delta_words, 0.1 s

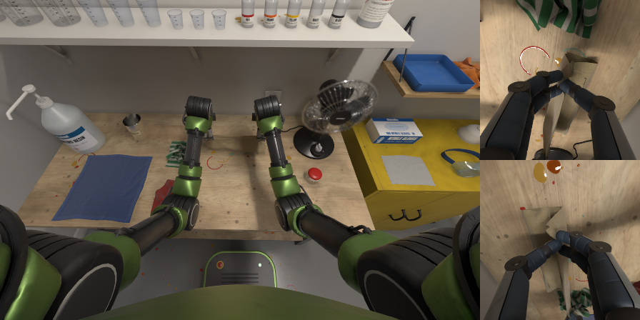R 94 651 528, 0 100 -3, -8 -3 -100, 0, tips 0 -6 144, 12 3 145, -12 4 146. L -140 655 534, 0 100 -3, -8 3 100, 0, tips 0 7 145, 12 -4 146, -12 -3 146. Base. Head 0 58. Camera 1677, 0 85 53, 100 0 0

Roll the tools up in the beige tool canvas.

R right 1 down 2 away 19 tipnear 1t500528481i500478487m500476486 L right 1 down 1 away 18 tipnear 1t500468479i500525485m500524485 B500500500
